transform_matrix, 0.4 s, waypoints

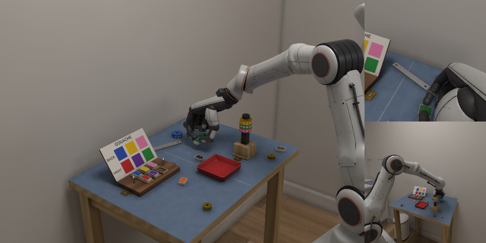R 702 3 30, -5 33 -94, 99 14 0, 4, tips 24 46 155, 26 82 157, 9 61 98, -14 57 87, -30 56 79. Camera -340 874 739, 72 -56 -42, -62 -78 -3
matrix: -0.130 0.990 -0.051 0.702 0.932 0.139 0.335 0.003 0.339 -0.004 -0.941 0.030; gripper: 0.004; thumb: 0.024 0.046 0.155; index: 0.026 0.082 0.157; middle: 0.009 0.061 0.098; ring: -0.014 0.057 0.087; little: -0.030 0.056 0.079

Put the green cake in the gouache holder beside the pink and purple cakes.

matrix: -0.073 0.997 -0.032 0.701 0.938 0.079 0.338 0.004 0.340 -0.006 -0.941 0.033; gripper: 0.000; thumb: 0.024 0.051 0.153; index: 0.027 0.077 0.155; middle: 0.009 0.062 0.095; ring: -0.015 0.058 0.085; little: -0.030 0.057 0.077
